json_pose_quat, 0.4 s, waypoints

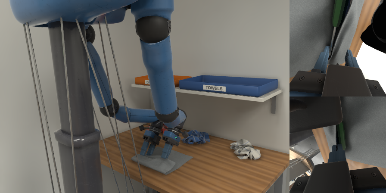R 353 -5 52, -58 0 -81, 81 0 -58, 2. L 339 120 32, -58 0 -81, -81 0 58, 43. Camera -565 -805 623, 69 69 -20, 70 -71 -5
{"right": {"position": [0.353, -0.005, 0.052], "rotation": [0.218, -0.673, -0.673, 0.216], "gripper": 0.002}, "left": {"position": [0.339, 0.120, 0.032], "rotation": [0.217, 0.673, -0.673, -0.217], "gripper": 0.043}}

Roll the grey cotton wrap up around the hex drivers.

{"right": {"position": [0.353, -0.005, 0.054], "rotation": [0.212, -0.674, -0.674, 0.213], "gripper": 0.000}, "left": {"rotation": [0.215, 0.674, -0.673, -0.216]}}
